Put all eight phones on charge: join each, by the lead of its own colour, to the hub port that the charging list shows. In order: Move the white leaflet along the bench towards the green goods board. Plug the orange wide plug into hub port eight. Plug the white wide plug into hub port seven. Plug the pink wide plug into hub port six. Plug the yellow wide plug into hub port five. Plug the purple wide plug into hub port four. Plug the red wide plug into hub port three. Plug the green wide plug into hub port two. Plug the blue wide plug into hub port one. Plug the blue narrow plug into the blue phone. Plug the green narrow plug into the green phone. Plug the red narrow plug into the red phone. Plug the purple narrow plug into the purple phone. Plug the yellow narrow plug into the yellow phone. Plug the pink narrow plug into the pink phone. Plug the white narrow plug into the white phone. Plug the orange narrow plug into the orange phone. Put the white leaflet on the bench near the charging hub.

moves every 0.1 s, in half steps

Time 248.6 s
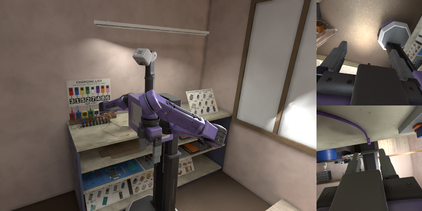C518 R479682644545558432583500555037e394632626 L497608412500600500447500585094e566595435

R517536482e508518501
R515538486
R508532491
R503524498500500500500
hold
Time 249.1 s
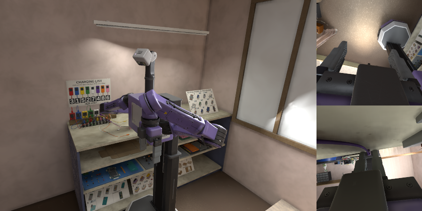C518 R482690641545557432583500555016e396635627 L497608412500600500447500585094e566595435

R500506500
R500504500
R500504500500500500484
hold
hold
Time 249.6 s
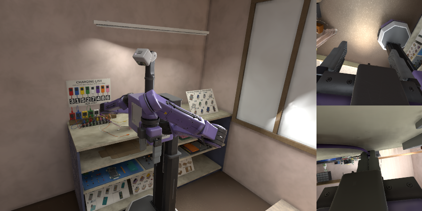C518 R482690641545557431583500555006e396635627 L497609412500600500447500585094e566595435

hold
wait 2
R500490500
R500476500
R500452500
R494440502500500503500e491488492
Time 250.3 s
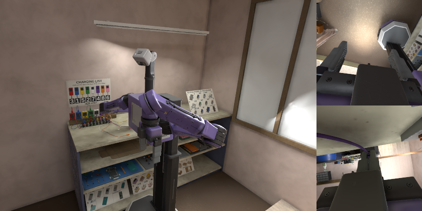C518 R482685642545557432583500555006e395634627 L497608412500600500447500585094e566595435

R480438510497498510500e490482493
R461448522496494521500e489474498
R432460539493490538500e486456508
R405466554493486550500e485440514
R384468568494482562500e488430517
